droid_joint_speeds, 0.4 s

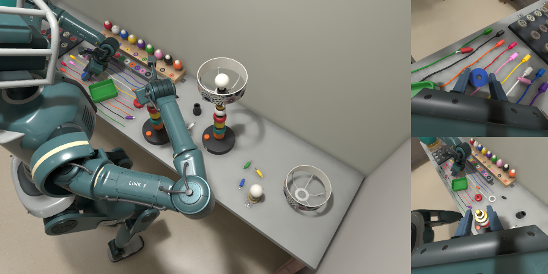R joints 100 50 -88 129 -72 49 -9, 341 -16 250, 4 71 -71, 100 -6 0, 33. L joints 80 77 -114 119 -96 105 -162, 196 414 18, -62 33 -71, 47 88 0, 41. Torso joints 322. Base. Camera 159 -678 1026, 27 45 -85, 85 -52 -1

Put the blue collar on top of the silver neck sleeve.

[0.00, 0.17, 0.07, 0.04, 0.14, 0.09, -0.15, 0.70, 0.08, 0.06, 0.06, 0.09, 0.07, 0.12, 0.02, 0.69, 0.000, 0.000, 0.000, 0.000]
